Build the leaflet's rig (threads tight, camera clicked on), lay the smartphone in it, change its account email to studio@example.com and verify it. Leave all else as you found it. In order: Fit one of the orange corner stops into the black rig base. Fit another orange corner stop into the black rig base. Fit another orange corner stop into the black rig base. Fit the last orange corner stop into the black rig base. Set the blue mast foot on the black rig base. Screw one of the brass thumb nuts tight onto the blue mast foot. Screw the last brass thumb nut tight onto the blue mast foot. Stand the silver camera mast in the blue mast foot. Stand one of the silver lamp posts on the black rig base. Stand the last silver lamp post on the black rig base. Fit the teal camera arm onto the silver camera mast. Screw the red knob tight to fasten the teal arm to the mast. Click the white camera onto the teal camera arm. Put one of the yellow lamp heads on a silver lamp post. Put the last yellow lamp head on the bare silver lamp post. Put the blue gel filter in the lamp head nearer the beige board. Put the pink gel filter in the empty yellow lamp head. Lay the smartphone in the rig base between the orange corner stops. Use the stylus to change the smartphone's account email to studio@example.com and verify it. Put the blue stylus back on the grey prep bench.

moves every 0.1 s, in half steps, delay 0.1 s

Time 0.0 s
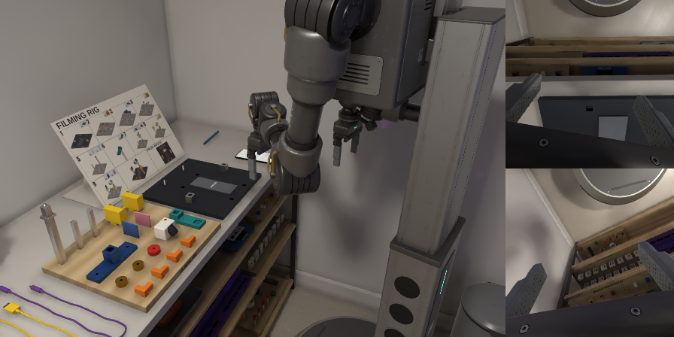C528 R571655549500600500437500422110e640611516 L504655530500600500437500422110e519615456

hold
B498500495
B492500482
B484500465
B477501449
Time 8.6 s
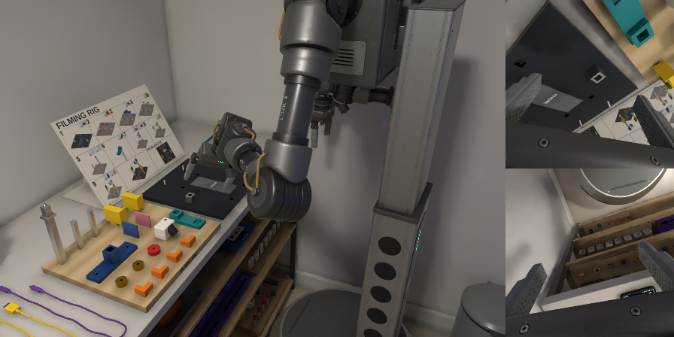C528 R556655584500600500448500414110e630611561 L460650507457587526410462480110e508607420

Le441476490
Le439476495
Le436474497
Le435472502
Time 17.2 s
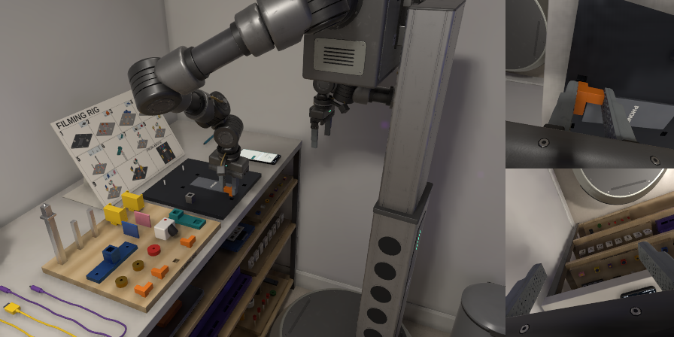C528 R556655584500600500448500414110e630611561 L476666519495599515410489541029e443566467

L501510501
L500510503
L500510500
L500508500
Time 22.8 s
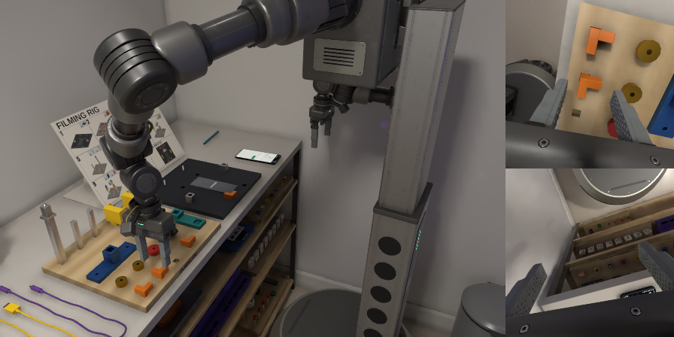C528 R556655584500600500448500414110e630611561 L437662434503600492410506543052e451542407

hold
hold
L500520500
L501538499501500499500
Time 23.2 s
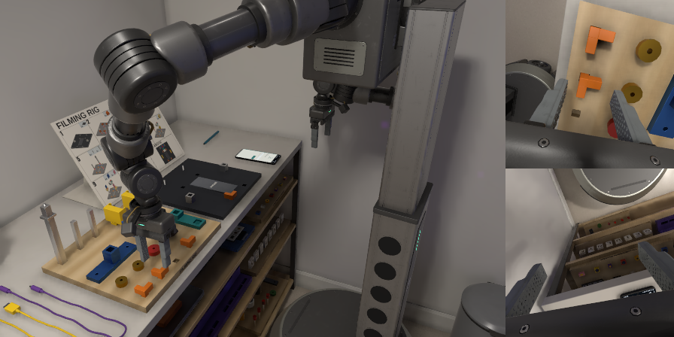C528 R556655584500600500448500414110e630611561 L437662435502600492410506542052e451542408

L501542499
L500536500
L500522500
hold
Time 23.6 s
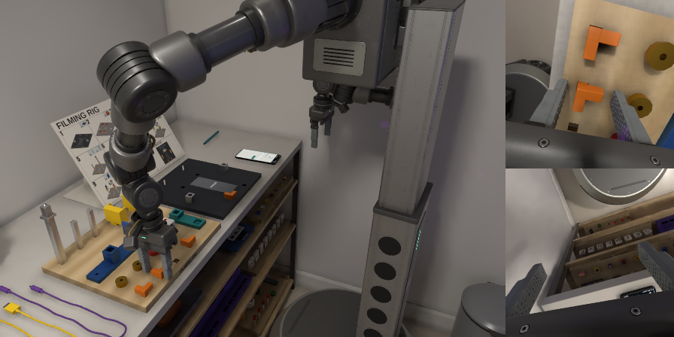C528 R556655584500600500448500414110e630611561 L437670434503600493410506543052e450547411

hold
L500500500501500501460
L500500500501500501460
L500500500500500500460
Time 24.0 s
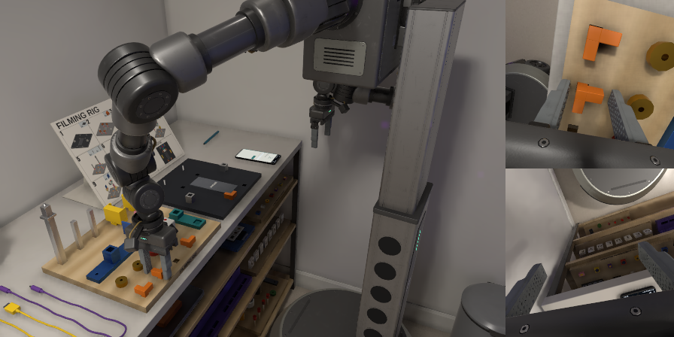C528 R556655584500600500448500414110e630611561 L437671434503600493410505543039e450548411

L500498500500500500468
hold
hold
hold
hold
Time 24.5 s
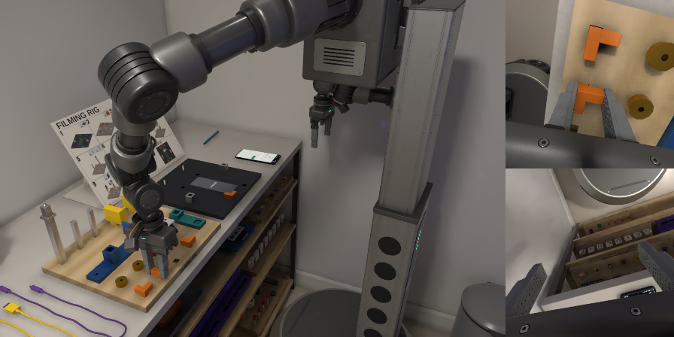C528 R556655584500600500448500414110e630611561 L437671434503600493410505543029e450547411

hold
L500480500
L500458500
L500436503500502500500
L501428510500504500500
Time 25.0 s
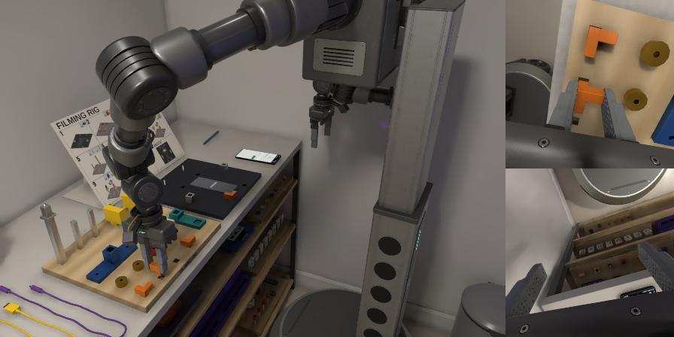C528 R556655584500600500448500414110e630611561 L437665434502600493410505543029e451545409

L501442530503512500500
L499466557503524500500
L497486586503536500500e468498545
L498498607506544500500e458508568
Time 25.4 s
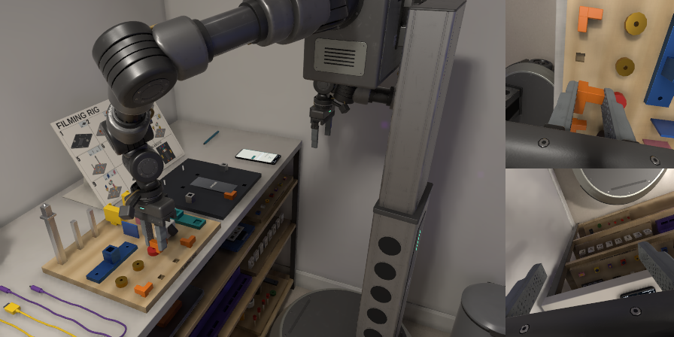C528 R557655584500600500448500414110e630611561 L437654443501600495416504554029e451539406

L499502623508550500500e456510578
L500502624508554500500
L502502626508554500500
L502504623507552499500
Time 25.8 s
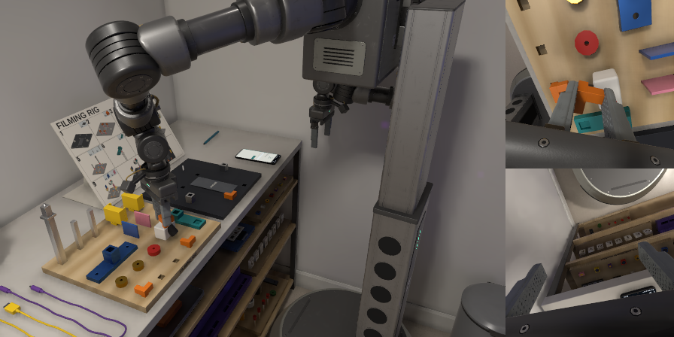C528 R556655584500600500448500414110e630611561 L437654469500600500442500581029e442541422

L502504626509552497500
L502502626507554496500e475508604
L502502626507554496500e481506610
L502502623507552496500e488504612
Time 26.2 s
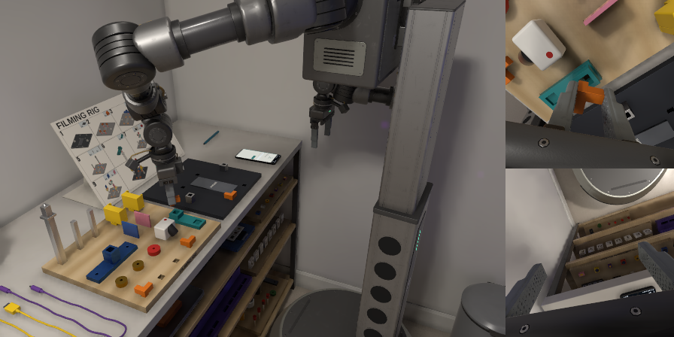C528 R556655584500600500448500414110e630611561 L437655495504600505478496597029e436544444

L500500624507552496500
L500500622504552496500
L503502619506552494500
L505504612506548494500
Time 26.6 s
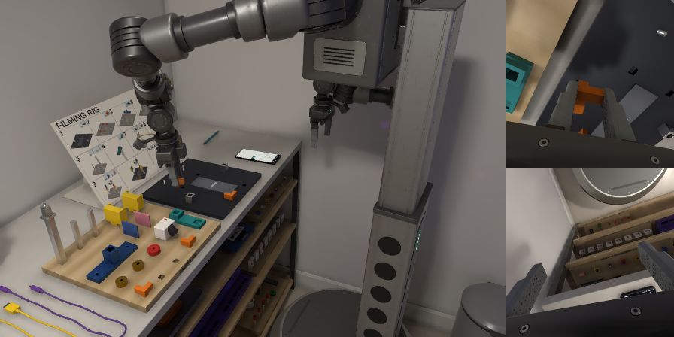C528 R556655584500600500448500414110e630611561 L438656522510599506517492598029e435545468

L502518589504538496500
L502532562501526499500
L501544533501516499500
L498544513
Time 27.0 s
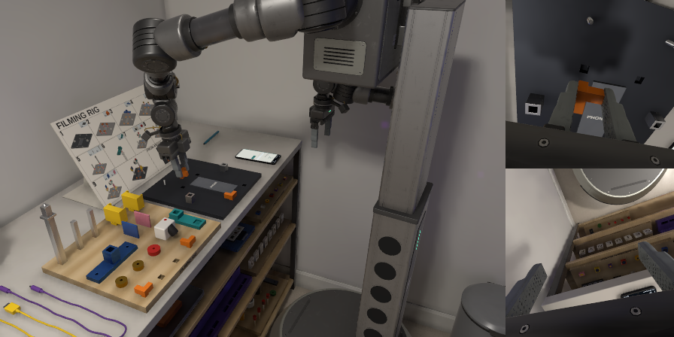C528 R556655585500600500448500414110e630611561 L438661539514599505541489591029e440549489

L499528501
L500510500
hold
hold
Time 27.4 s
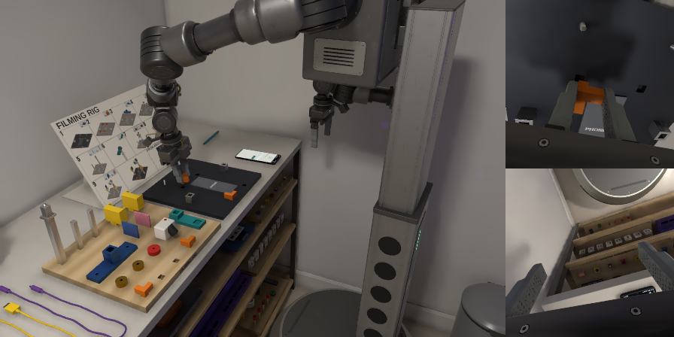C528 R556655584500600500448500414110e630611561 L438666540515599506542489590029e443554493

hold
L499504499
L499508496
L500512497
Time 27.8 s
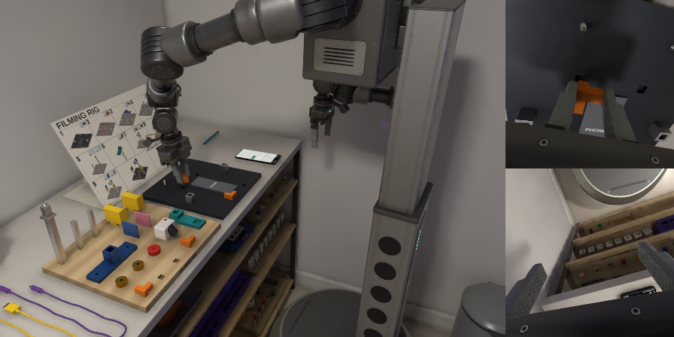C528 R556655584500600500448500414110e630611561 L438666540515599506542489590029e443554493

L501510499
L501510499
L500506500
L500504500
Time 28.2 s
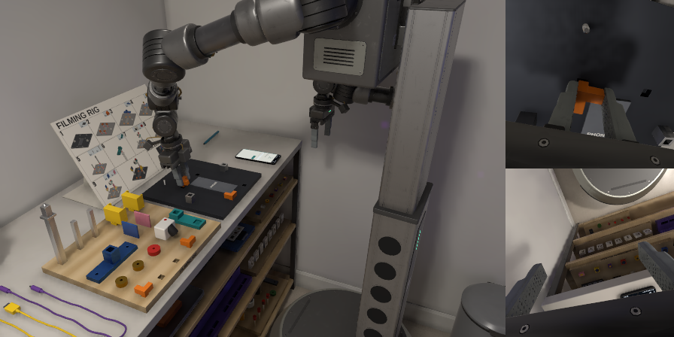C528 R556655584500600500448500414110e630611561 L438668539515599506542489590029e444556493

L497502500
L494502497
L492500497
L490500498500500503500
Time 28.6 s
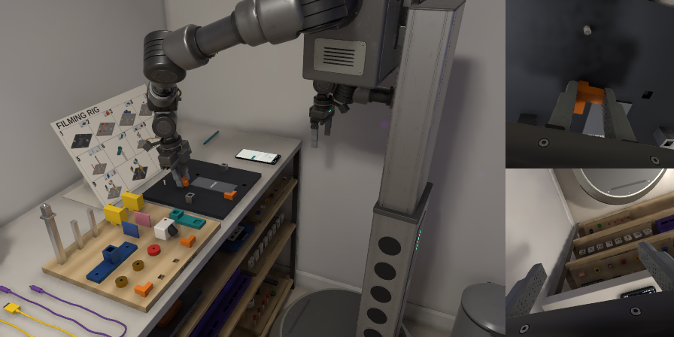C528 R556655584500600500448500414110e630611561 L438669539515599506542488590029e444557494

L490502498499500504500
L490502498497500508500
L493506498496500513500
L494508500495500515500
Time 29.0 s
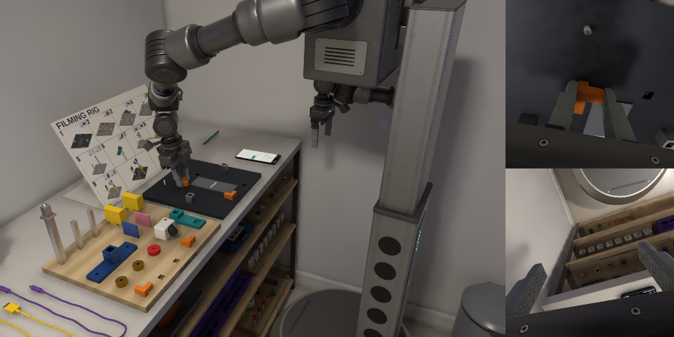C528 R557655584500600500448500415110e630611561 L438669539513599504542491590029e445557494

L497510500495500515500
L499510501497500514500
L499510501497500511500
L499508501497500508500
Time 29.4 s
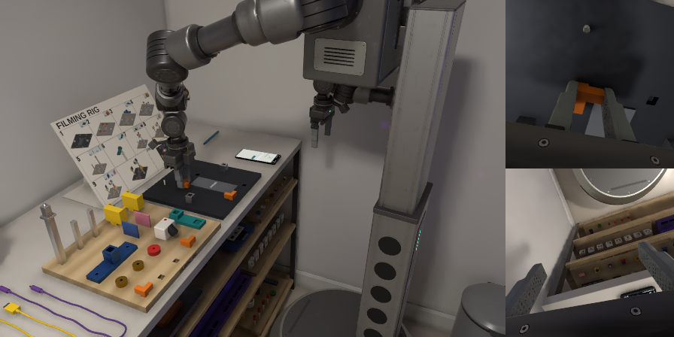C528 R556655584500600500448500414110e630611561 L438671539503600501543498590029e445557496

hold
hold
hold
L499500501501500501515
hold
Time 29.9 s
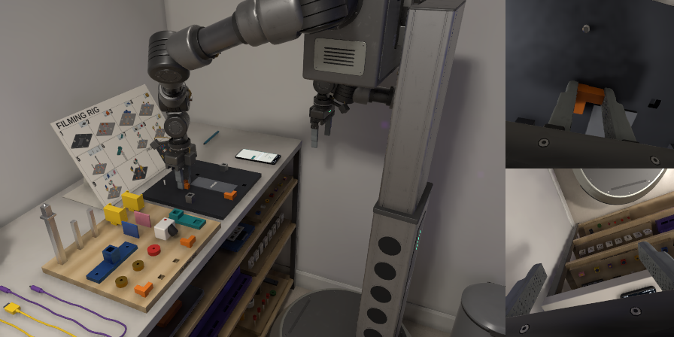C528 R556655584500600500448500414110e630611561 L438672539500600500543500590029e446558497

hold
hold
hold
hold
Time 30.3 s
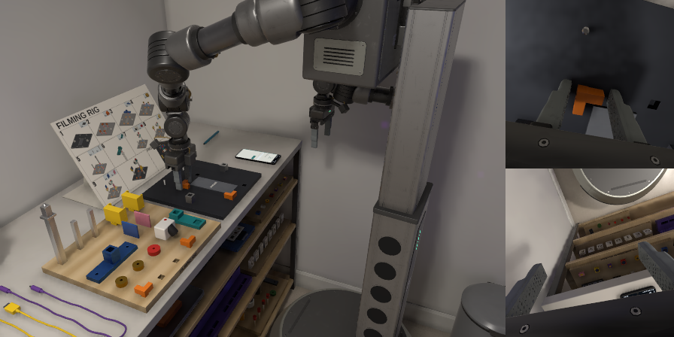C528 R556655584500600500448500414110e630611561 L438672539500600500543500590044e446557497

L501490499
L501470499499500499500e489488486
L500452497e482478478
L502444490e478468474
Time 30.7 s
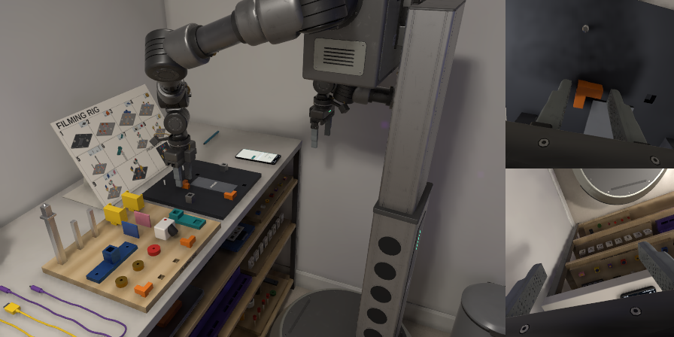C528 R556655584500600500448500414110e630611561 L438667539500600500543500590044e445556495

L505450476499500499508
L509468452
L516486427497500500500
L520490403497500500500
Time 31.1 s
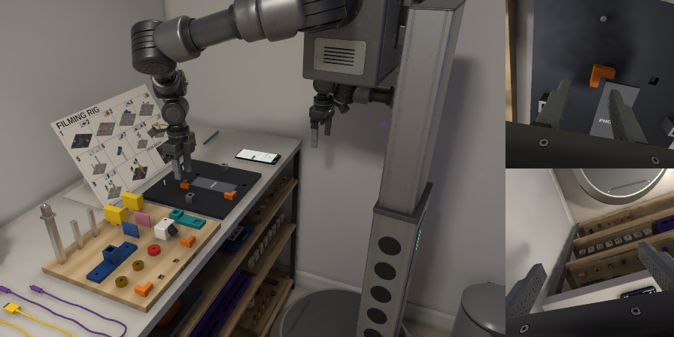C528 R556655584500600500448500414110e630611561 L440659532500600499543501590051e440550488

L522490390496500499500
L522492384
L522492387497500497500
L525490387497500497500e495482408
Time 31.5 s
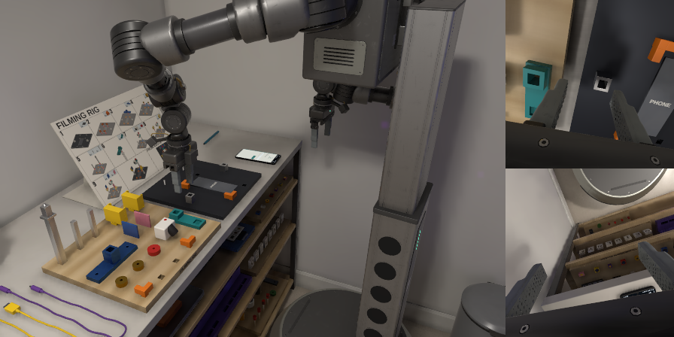C528 R556655584500600500448500414110e630611561 L444657509501600497543502590052e436547468

L525490387496500499500
L525490387496500499500e509492400
L523492386496500499500e518498389
L522492390496500499500e523496394
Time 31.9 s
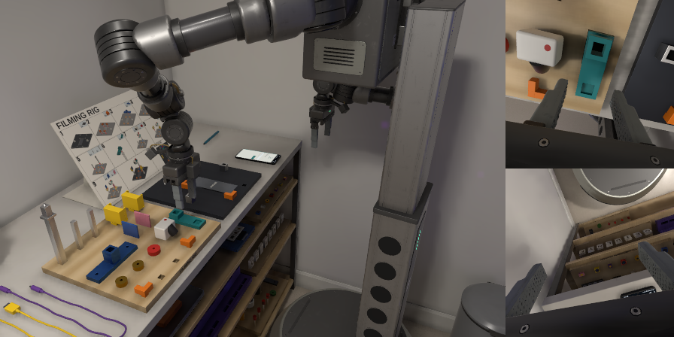C528 R556655584500600500448500414110e630611561 L449654485502600495543504590052e436544447

L519500401496500499500
L516516424
L509530452
L505538476499500499500e514530483
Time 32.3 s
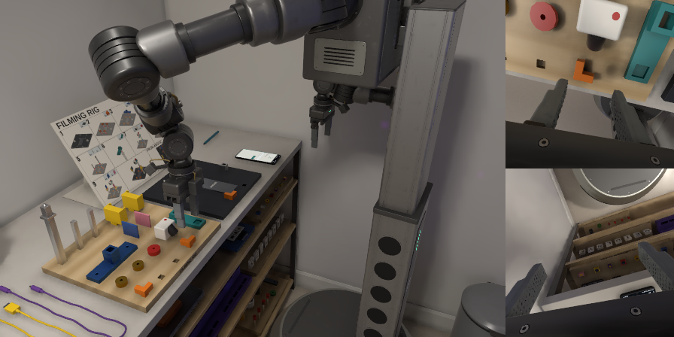C528 R556655584500600500448500414110e630611561 L453656466502600493543506590052e441544428

L502534490e511532495
L500518497e506516497
Le503506500
L501500501
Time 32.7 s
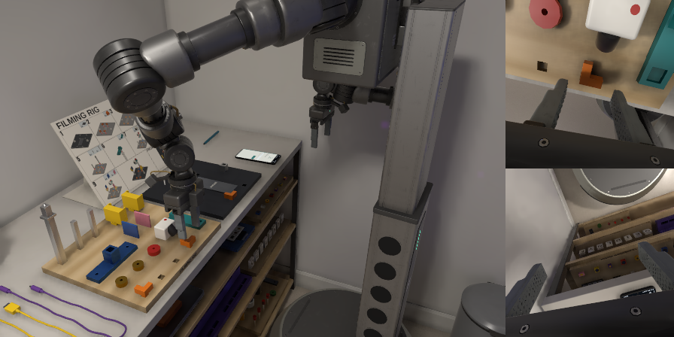C528 R556655584500600500448500414110e630611561 L453662464503600492543506590052e443549426

L501500501
L500508500501500499500
L499526499504500496500
L500540497504500496500
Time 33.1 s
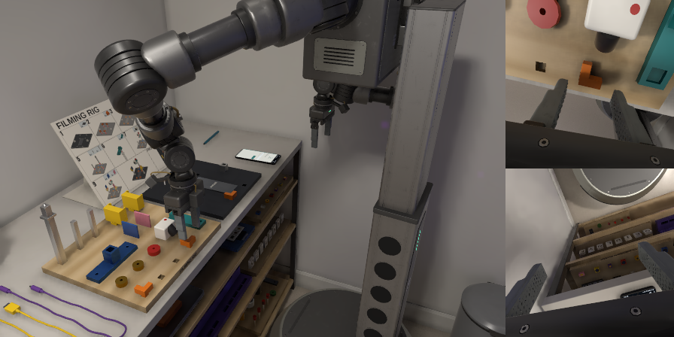C528 R556655584500600500448500414110e630611561 L453663464504600493543505590052e443549425

L501542499503500497500
L501530499
L501514501
hold
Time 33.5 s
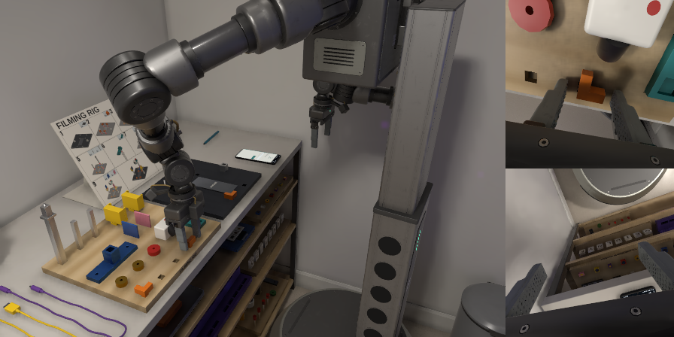C528 R556655584500600500448500414110e630611561 L453670463506600495543502590052e444554426

L500500500
L501500499500500500460
L501500499500500500460
L500500500500500500460
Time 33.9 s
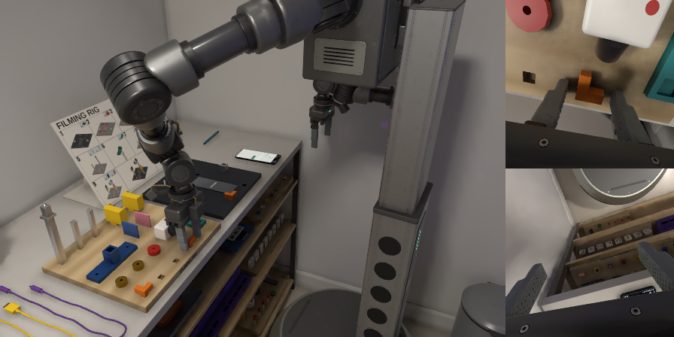C528 R556655584500600500448500414110e630611561 L453671463506600495543502590044e444554427

L500500500500500500464
hold
hold
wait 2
L500478500
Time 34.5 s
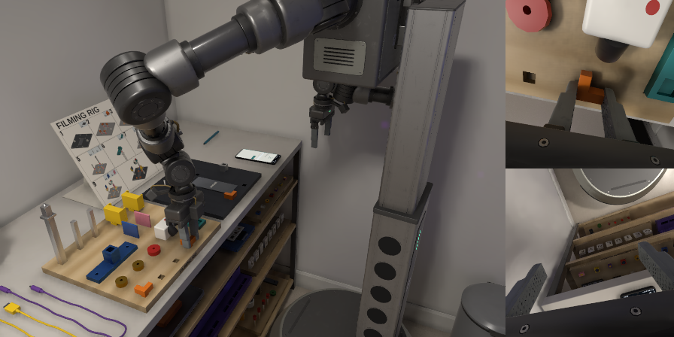C528 R556655584500600500448500414110e630611561 L453671463506600495543502590029e444554427

L500456503
L504448510500496500500
L508452520501488501500
L518470544503474503500
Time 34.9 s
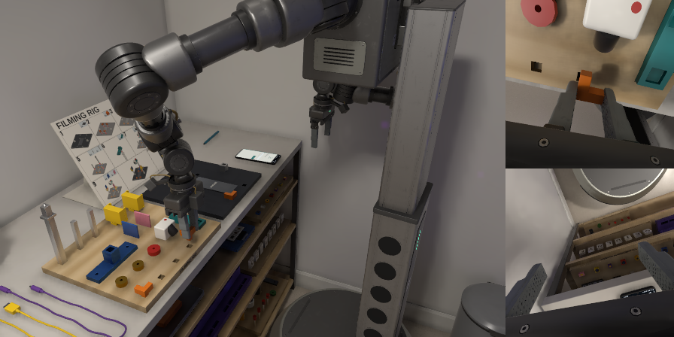C528 R556655584500600500448500414110e630611561 L454662465505600495541502591029e444550424

L528488567503460503500e485510542
L538496594506448503500e482522565
L543494611507438507500
L549494617505432509500
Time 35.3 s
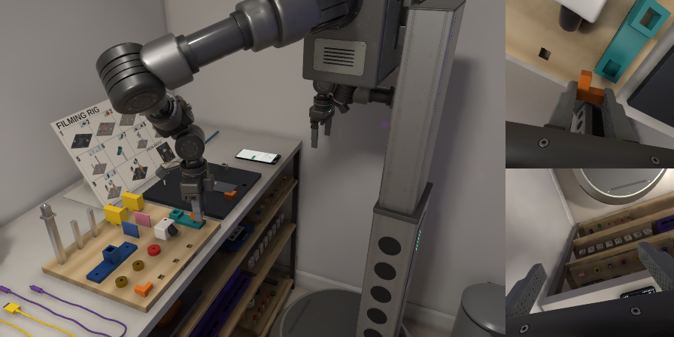C528 R556655584500600500448500414110e630611561 L460659481503600500510500600029e441551432

L550494616505432509500
L549494617504430510500e497538633
L549496614503430509500e507532649
L549496617501430510500
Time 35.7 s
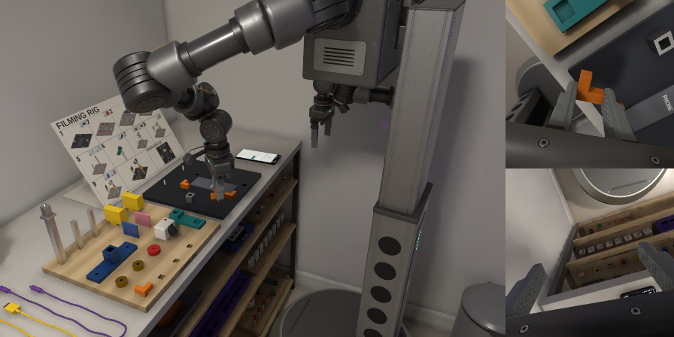C528 R556655584500600500448500414110e630611561 L471658505495600503461495592029e440560455

L549494614498430510500e529510672
L547494610498432510500e539480685
L541496597498438510500e548468665
L534510578498450507500e551490617
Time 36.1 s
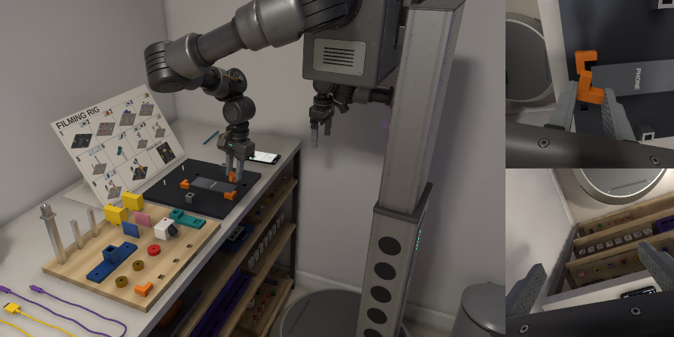C528 R556655584500600500448500414110e630611561 L481657529488599499423491563029e446562491

L526526556499464504500e548516570
L514540529500480503500e535530530
L504544510501492501500e521530507
L500530503
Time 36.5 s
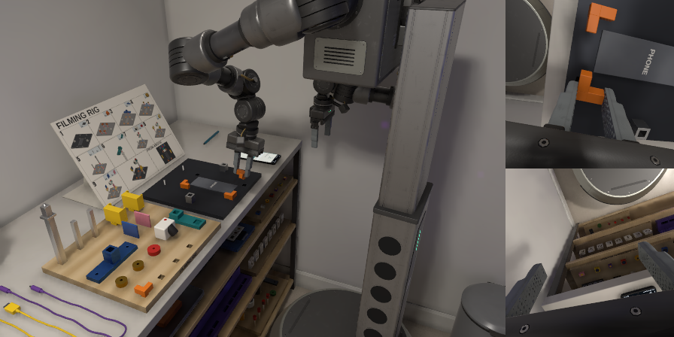C528 R556655584500600500448500414110e630611561 L485663539485599494411489544029e456563509

hold
hold
hold
hold
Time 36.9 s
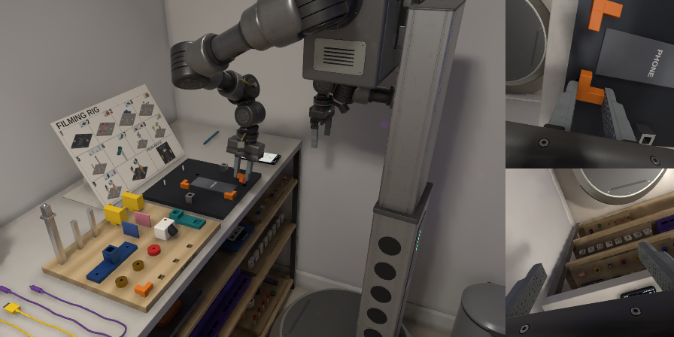C528 R556655584500600500448500414110e630611561 L485666540485599495411489543029e457566509

L499504499
L499510501
L499512501500498500500
L501510501
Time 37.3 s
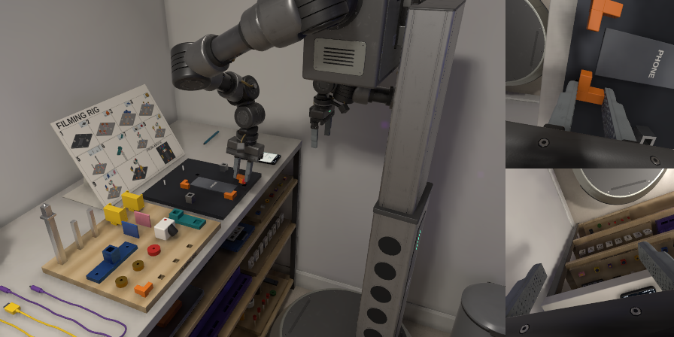C528 R556655584500600500448500414110e630611561 L485667540485599495410489543029e457566509

L503510500
hold
L500504500
L501502501
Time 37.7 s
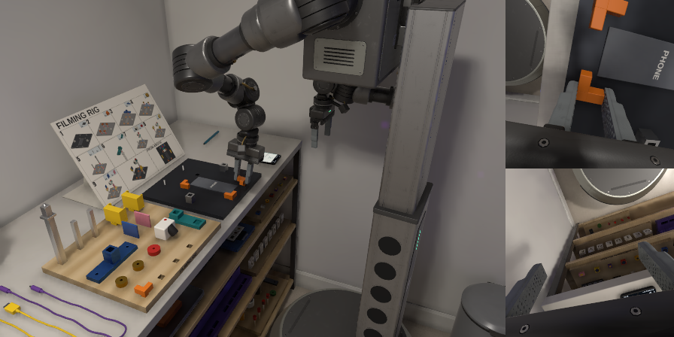C528 R556655584500600500448500414110e630611561 L485669540485599495410489543029e458567509

L506502503
L508502503
L508504503
L506502503501500496500
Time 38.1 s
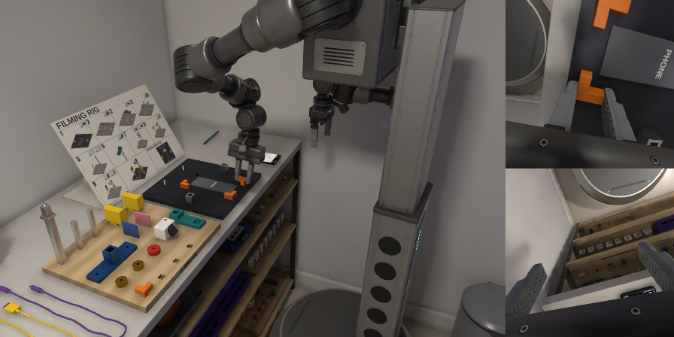C528 R556655584500600500448500414110e630611561 L486669540485599494410489543029e459568509

L506504503503500492500
L504506501504500487500
L501508501504500487500
L500510500504500487500
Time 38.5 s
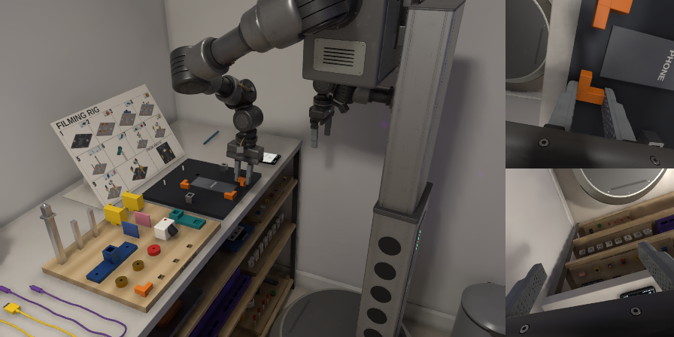C528 R556655584500600500448500414110e630611561 L486670540490599496410493543029e457568507

L500508500504500487500
L497506500506500489500
L497506500504500493500
L497506500501500496500
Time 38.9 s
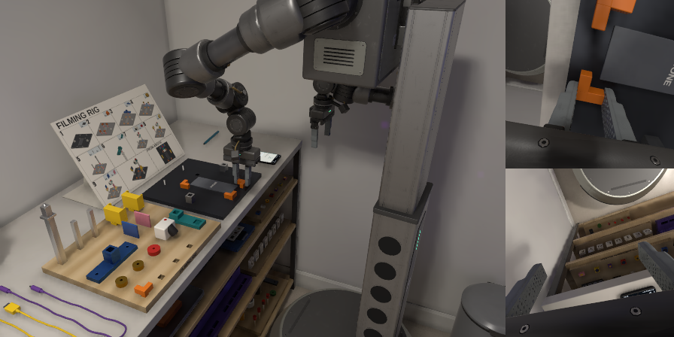C528 R556655584500600500448500414110e630611561 L486671540499600500410499543029e454568501

hold
hold
L499500501500500500500
hold
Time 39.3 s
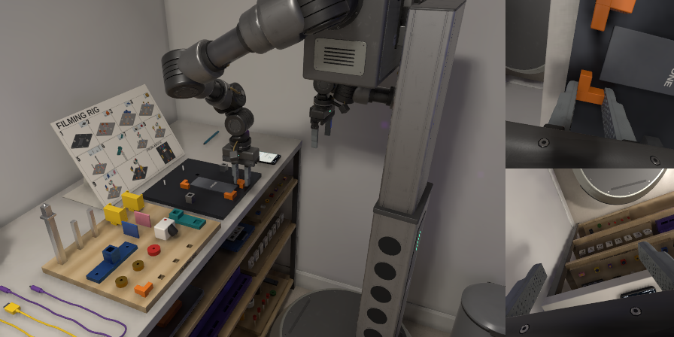C528 R556655584500600500448500415110e630611561 L486671540500600500410501543029e453568500

hold
hold
L500500500500500500500
hold
hold
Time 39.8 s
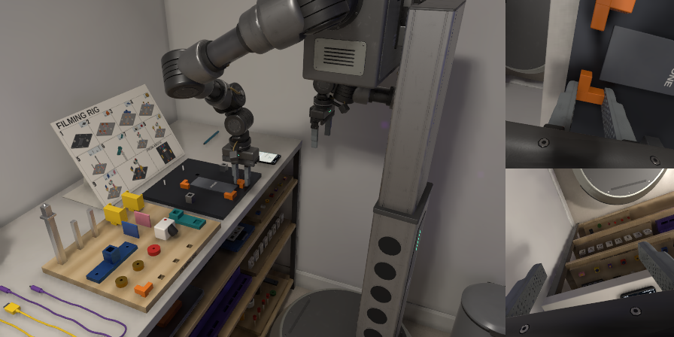C528 R556655584500600500448500414110e630611561 L486671540501600500410501543029e453568500

hold
hold
L500500500500500500515
hold
hold
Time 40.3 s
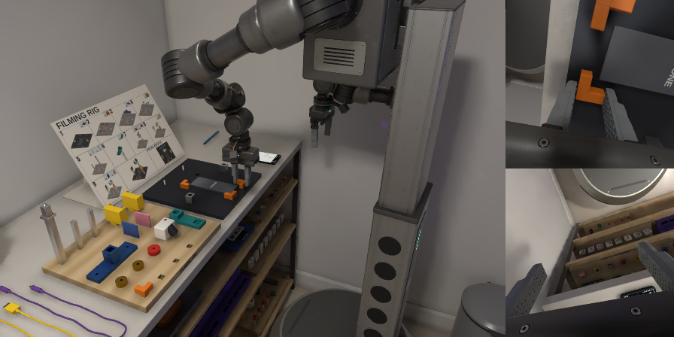C528 R556655584500600500448500414110e630611561 L486671540501600500410501543039e453568500

hold
L500488500
L500468500
L497452497
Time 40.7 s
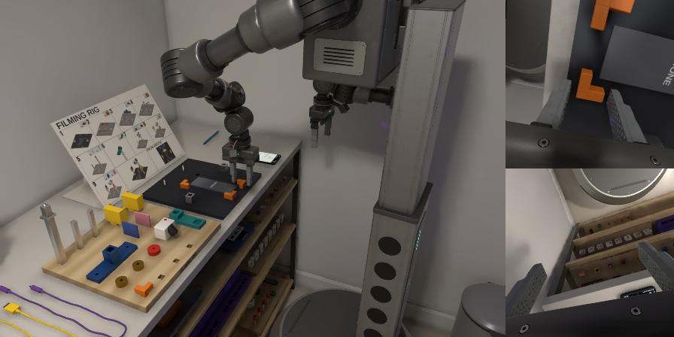C528 R556655584500600500448500414110e630611561 L485670540501600500410501543044e453568500

L497444491
L491450476499500501508
L480470453
L466486427e466480436
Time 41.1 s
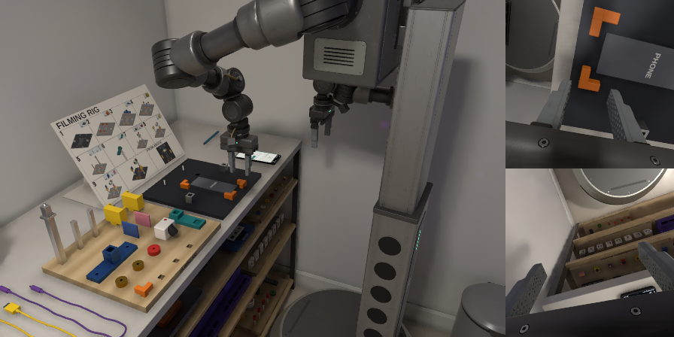C528 R556655584500600500448500414110e630611561 L484659536500600499410500543045e448562498

L457494406499500499500e462482412
L450496393e462480395
L451496392499500499500
L451494392496500499500
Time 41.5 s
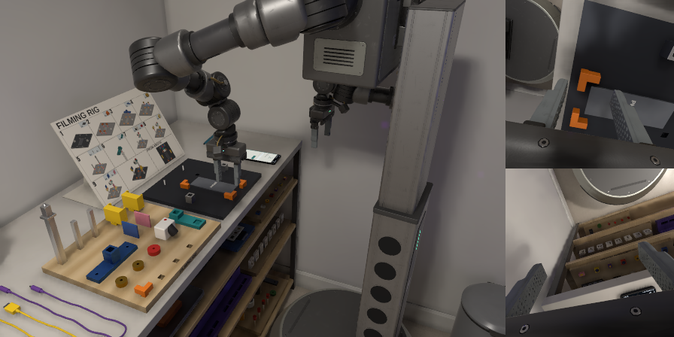C528 R556655584500600500448500414110e630611561 L474658516501600499410501543052e441557480

L451494392
L451494392
L451496392499500499500e499468384
L450496390497500500500
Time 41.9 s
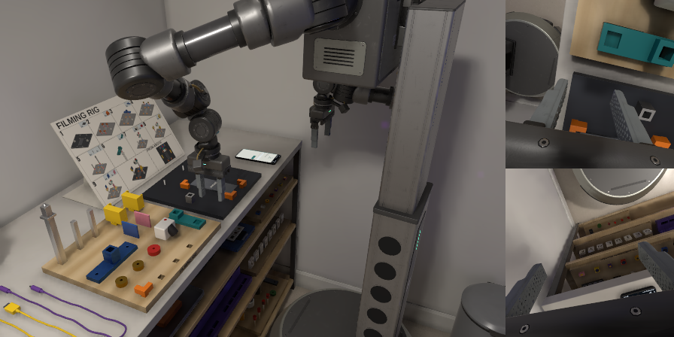C528 R556655584500600500448500414110e630611561 L464656493501600497410503543052e437553454

L448494391497500500500
L451494392
L451494392497500500500
L451494392e531468412
